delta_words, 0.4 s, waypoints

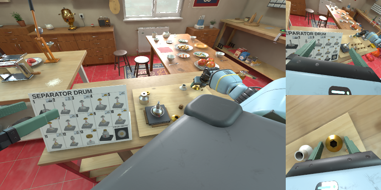R 433 554 679, 3 88 47, 100 0 -7, 68. L -261 208 162, 32 38 87, 95 -12 -29, 110. Base. Head -38 44. Camera 584, 0 69 72, 100 0 0

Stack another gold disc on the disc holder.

R down 2 away 1 tipaway 0 L right 0 B500500500
